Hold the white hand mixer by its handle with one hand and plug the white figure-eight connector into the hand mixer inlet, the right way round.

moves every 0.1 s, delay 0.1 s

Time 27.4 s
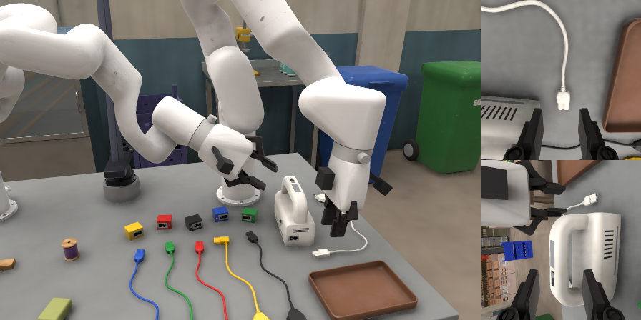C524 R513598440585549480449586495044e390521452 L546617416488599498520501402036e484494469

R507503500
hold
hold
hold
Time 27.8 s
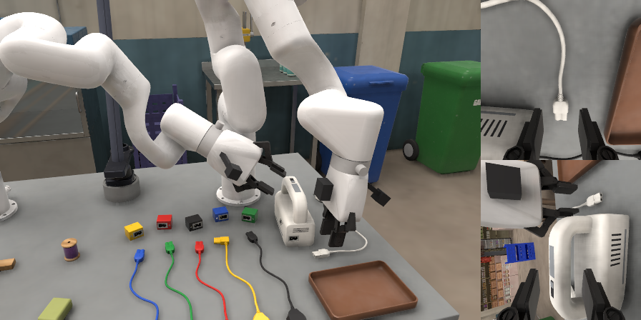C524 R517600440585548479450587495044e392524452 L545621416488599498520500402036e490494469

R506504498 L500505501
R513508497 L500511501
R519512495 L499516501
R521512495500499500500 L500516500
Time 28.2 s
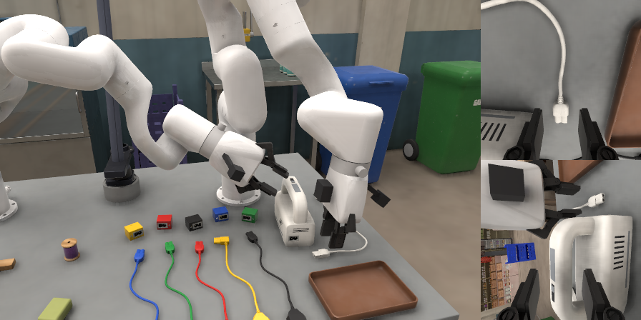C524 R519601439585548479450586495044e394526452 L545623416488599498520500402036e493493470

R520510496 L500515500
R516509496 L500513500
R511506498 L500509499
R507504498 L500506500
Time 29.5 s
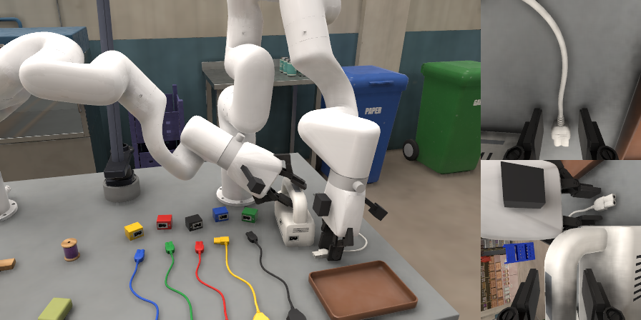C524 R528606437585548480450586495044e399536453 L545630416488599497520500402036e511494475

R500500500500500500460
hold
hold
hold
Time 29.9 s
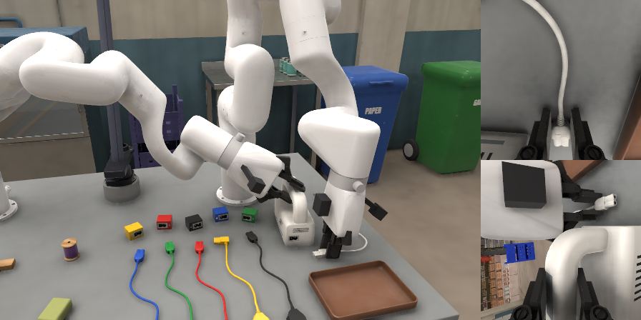C524 R528606437585548480450587495028e399536453 L545630416488599497520500402019e511494475

hold
L500498500500501500500
L499495500500505500500
L498492499500510500500
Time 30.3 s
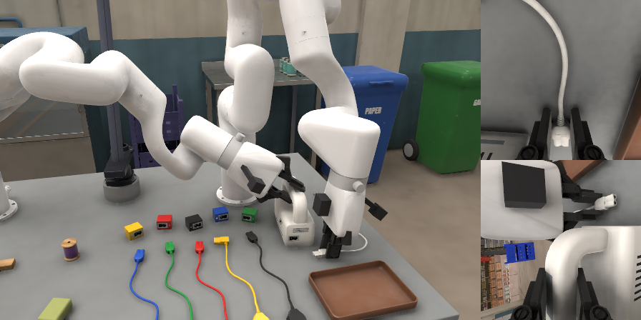C524 R528606437585548480450587495027e399536453 L545630416488599497520500402019e510494475

L497492498500516500500
L496492497500519500500
R500501500500500500500 L495493497500520500500
L494494496500520500500
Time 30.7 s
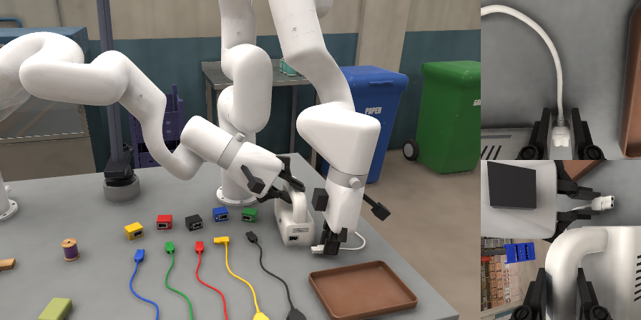C524 R528606437585548480450587495027e399536453 L544627415488599500502500400019e504493473

L493495496501520500500e488500494
L493496496500520500500
L492497496500521501500
L493498497500520501500
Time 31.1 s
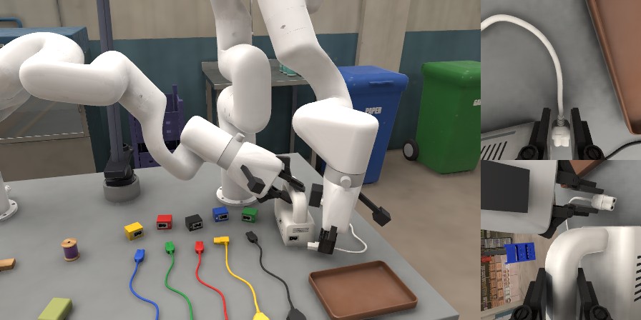C524 R528606437586548480450587495027e399536453 L542625414488599503479500402019e499493470

L493497496500520500500
L492498496500520500500
L492498496500521500500
L493499496500520500500
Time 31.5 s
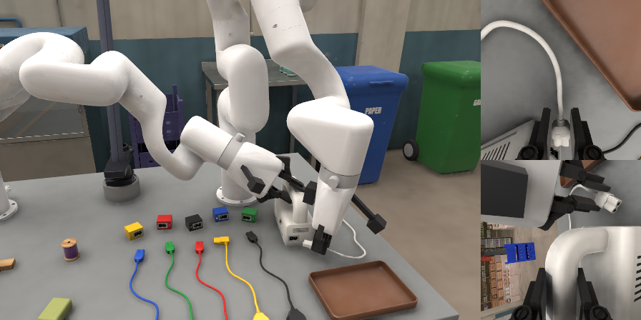C524 R528606437586548480451587495027e399536453 L539624412489599506450500414019e496493470

L492499495500520500500
L492499496500520500500
L491500497500520500500
L492500497500521500500
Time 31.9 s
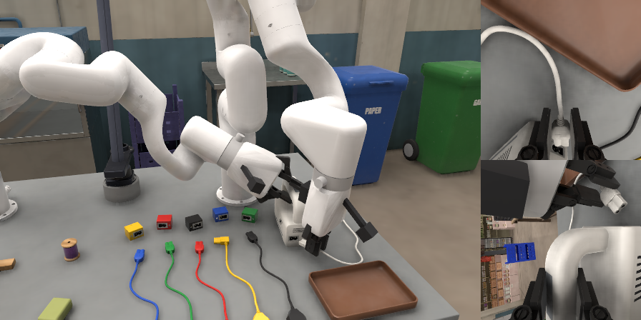C524 R528606437586547480451587495027e399536453 L536624411491599508431500428019e496493470

L492501497500520500500
L492500496500520500500
L491500497500520500500e494500498
L492501498500521500500e493500498
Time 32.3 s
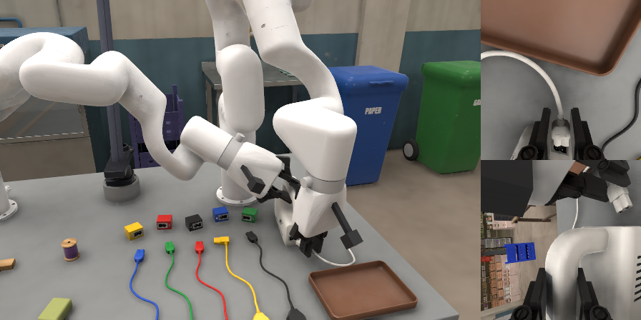C524 R528606437586547480451587494027e399536453 L533624409494599511412500452019e495493470

L491502498500521500500
L492502499500519500500
L493502501500515500500
L496502502500511500500
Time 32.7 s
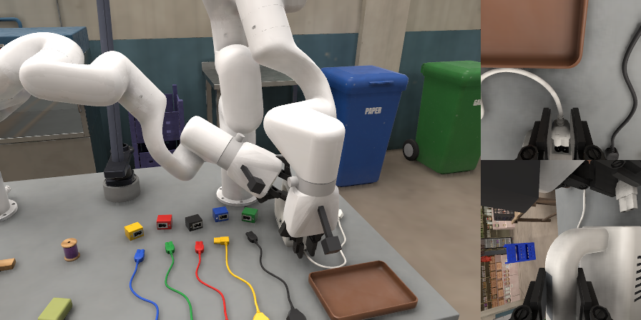C524 R528606437586547480451587494027e399536453 L529624409497599512403500478019e492493469

L497502503500507500500
L498501503500504500500
hold
hold
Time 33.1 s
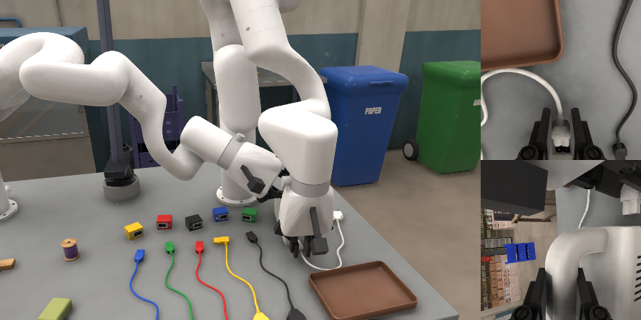C524 R528606437586547480451587494027e399536453 L528625410499599512401500489019e490493470

hold
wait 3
L499500500
L498500501500501500500
L497500503499502500500
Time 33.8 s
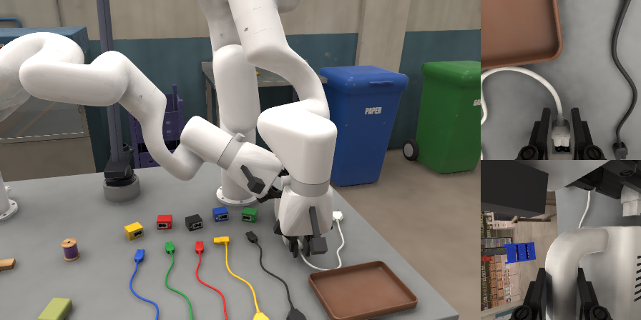C524 R528606437586547480451587494027e399536453 L528625410499599512401500489019e490493470

L498501504
L498501505
L500500504
L499500504e490501499
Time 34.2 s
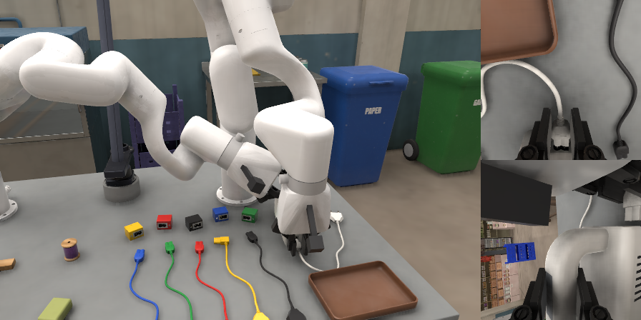C524 R528606437586547480451587494027e399536453 L527625411499599511400500491019e487494470

L500500504e490502498
L499500505e489502498
L499500505501500501500e492501499
R500500499 L499500506
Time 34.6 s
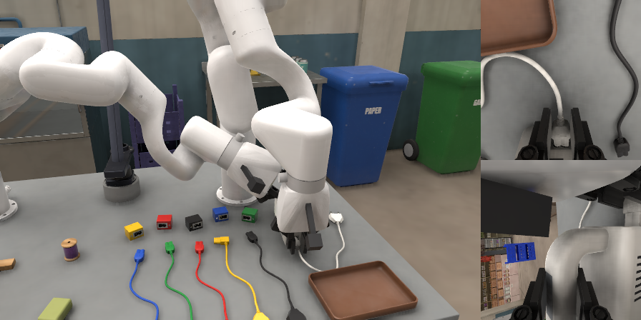C524 R528606437586547480451587494027e399536453 L527625413499599511400500491019e483494470

hold
R500500498
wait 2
R500501496 L499501504
R499502494500501501500 L499501506
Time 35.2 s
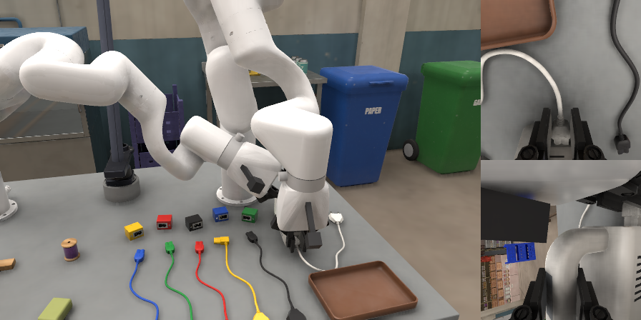C524 R528606437586547480451587495027e399536453 L527625414498599512400499491019e481495470

R499503492 L498502509
R498504490500502501500 L498502510502500501500
R498504488 L497503510
R497505486 L497503512
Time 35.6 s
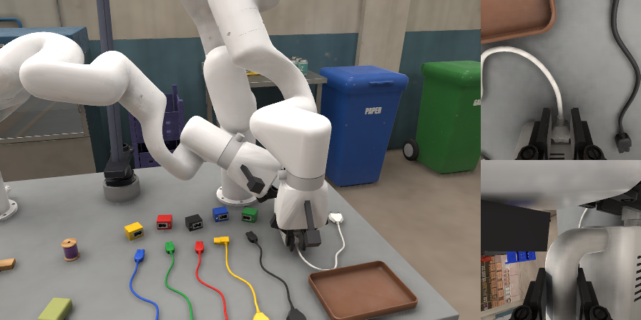C524 R528606437586548480451587495027e399536453 L527625415499599511400500491019e480495471

R497506484 L497503514503499501500
R497506482500503501500 L497504515
R497507479 L497504515
R497508477499503502500 L497505515504499502500
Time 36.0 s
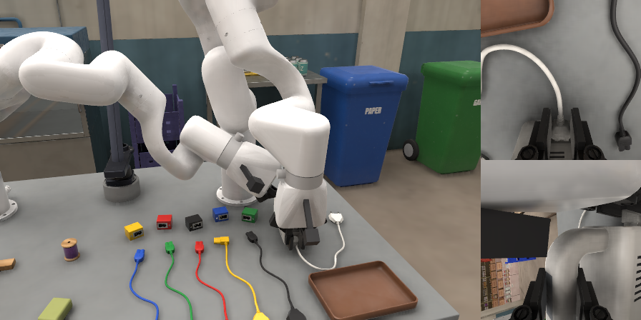C524 R528606438586548480451587495027e399535453 L526625416499599511400500491019e479495471

R496509476
R496509477
hold
hold
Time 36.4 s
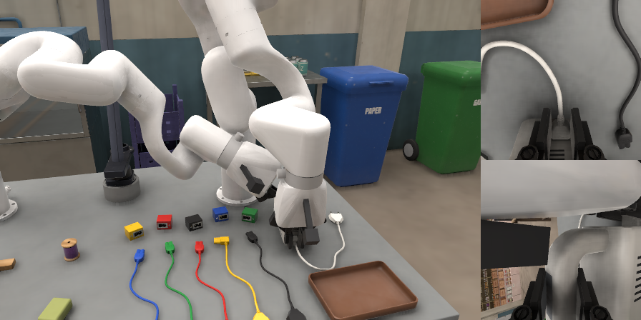C524 R528606437586548480451587496027e399535452 L526625417498599512400499491019e479495471

Le495501498
Le490503496
Le486505494
R497508481 L498504509
R498506486499502501500 L498503507502500500500
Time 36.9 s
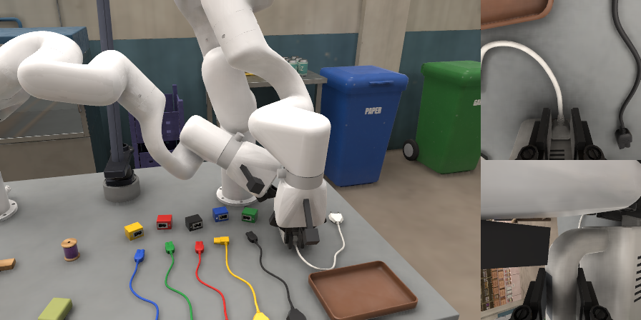C524 R528606438586548480451587496027e399535452 L526625417498599512400499491019e476496470

R498505491 L499502504501500500500e495502498
R499503497500501501500 L499501501500500500500e494502498
R500502500501500501500 L500500500e494502497
R500501502 L500500498e495502497
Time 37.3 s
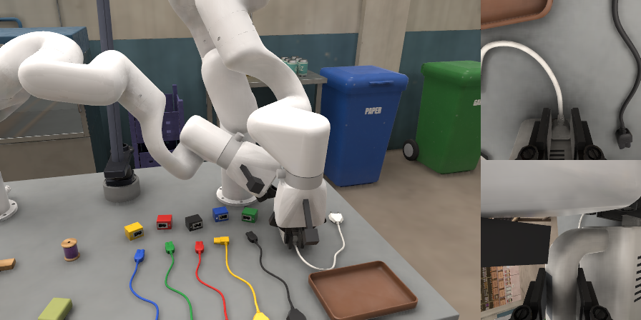C524 R528606438586548480451587496027e399535453 L526625417498599512400499491019e473497469

R500500503 Le496502497
L500499497499500500500
hold
hold
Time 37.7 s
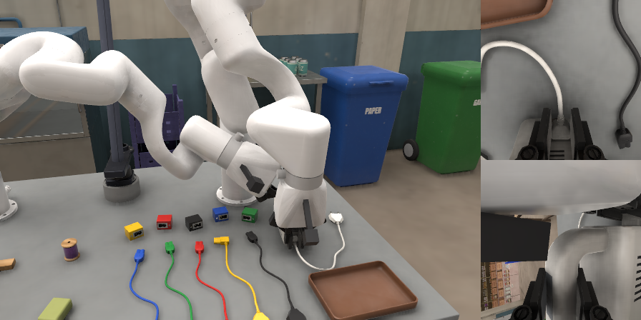C524 R528606438586548480450587495027e399535453 L526625417498599513400499491019e472497468

L500500500500500500500
hold
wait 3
R500500502502499500517 L500500500500500500521
hold
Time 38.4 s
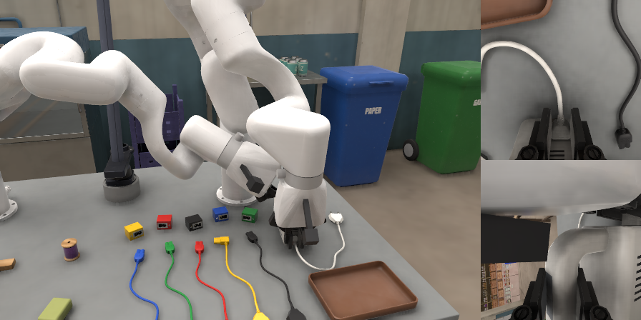C524 R528606438585548480450587495027e399535454 L526625417498599512400499491019e472497469

hold
hold
R500499496501501500500
hold
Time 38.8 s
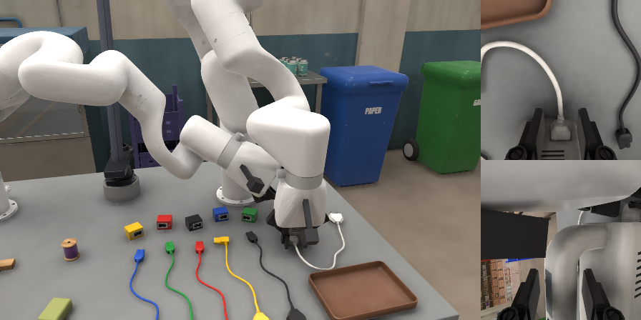C524 R528606439586548481450587496044e399535453 L526625417498599512400499491034e472497469

hold
hold
Le493503497
Le480509492
Le469516488
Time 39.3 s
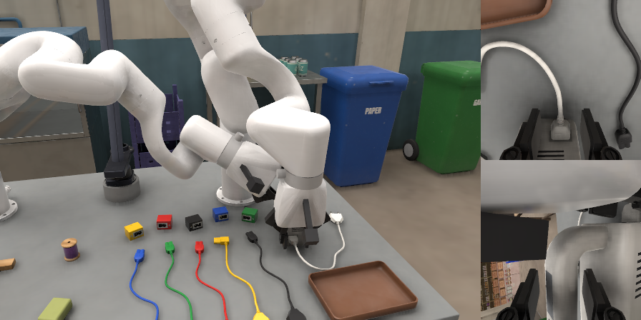C524 R528606438586548481450587497044e399535453 L526625417498599512400499491040e471498468

Le463521485
L500499500e463524485
R498498501 L500494498e472519492
R494496502 L501488496e483511500
